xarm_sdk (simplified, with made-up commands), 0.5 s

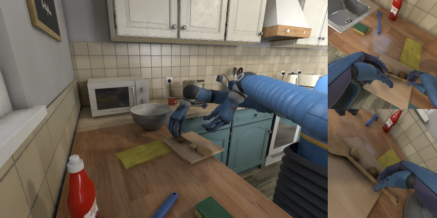R 604 -421 39, 0 -2 -100, 93 36 -1, 8, tips 15 35 145, 23 59 142, 6 58 142, -11 56 137. L 540 -285 149, 29 -70 -65, -51 -69 52, 30, tips 15 -19 144, 24 -64 142, 6 -64 142, -8 -32 71. Camera 961 270 416, -35 -89 -29, -93 37 -1
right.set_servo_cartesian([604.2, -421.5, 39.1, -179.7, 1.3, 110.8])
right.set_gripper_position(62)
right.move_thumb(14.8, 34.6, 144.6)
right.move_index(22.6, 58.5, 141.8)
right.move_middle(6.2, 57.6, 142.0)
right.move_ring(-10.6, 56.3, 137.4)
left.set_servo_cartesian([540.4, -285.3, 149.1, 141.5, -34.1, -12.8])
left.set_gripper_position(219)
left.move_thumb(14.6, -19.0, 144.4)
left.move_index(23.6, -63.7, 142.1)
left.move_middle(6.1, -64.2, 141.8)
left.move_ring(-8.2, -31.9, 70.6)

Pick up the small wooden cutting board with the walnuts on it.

right.set_servo_cartesian([604.2, -421.3, 39.5, -179.7, 1.3, 110.8])
right.set_gripper_position(0)
right.move_thumb(14.8, 48.6, 142.9)
right.move_index(21.7, 51.4, 139.2)
right.move_middle(6.0, 53.3, 140.4)
right.move_ring(-10.5, 54.0, 136.6)
left.set_servo_cartesian([486.5, -284.2, 106.7, 118.0, -24.5, 34.7])
left.set_gripper_position(218)
left.move_thumb(14.5, -19.2, 144.5)
left.move_index(23.4, -64.3, 142.1)
left.move_middle(6.1, -64.3, 141.9)
left.move_ring(-8.1, -31.8, 70.7)
